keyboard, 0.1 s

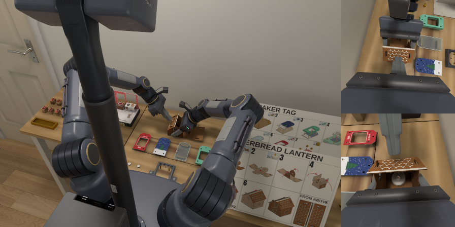R 26 955 911, -63 76 15, 23 0 97, 77. L -10 885 919, 57 81 -13, -22 0 -98, 0. Base. Camera 974, 0 68 73, 100 0 0

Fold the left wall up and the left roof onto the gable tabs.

R> z33 L> l1 z40
